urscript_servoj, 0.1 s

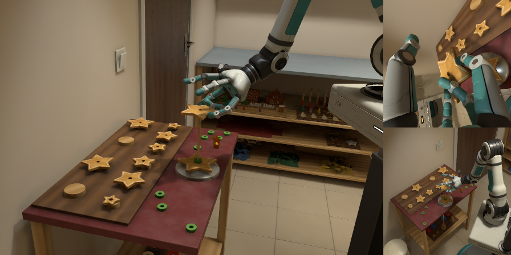R joints 48 24 139 -71 -50 -124, 491 -208 216, 82 17 -54, -55 49 -68, 78, tips 0 -93 146, 41 -16 149, -5 -8 129, -22 33 147, -86 -28 147. Torso joints 793. Base. Camera 684 790 566, -14 -91 -38, -99 14 4
servoj([0.8391, 0.4127, 2.4260, -1.2446, -0.8700, -2.1726])
rq_move(128)
set_thumb([0.000, -0.093, 0.146])
set_index([0.041, -0.016, 0.149])
set_middle([-0.005, -0.008, 0.129])
set_ring([-0.022, 0.033, 0.147])
set_little([-0.086, -0.028, 0.147])
set_torso([0.793])
set_base([0.000, 0.000, 0.0000])

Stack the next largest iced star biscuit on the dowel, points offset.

servoj([0.8402, 0.4378, 2.4221, -1.2283, -0.8772, -2.1990])
rq_move(153)
set_index([0.028, -0.008, 0.145])
set_middle([-0.005, -0.008, 0.130])
set_ring([-0.011, 0.022, 0.142])
set_little([-0.085, -0.028, 0.147])
set_base([0.000, 0.000, 0.0001])
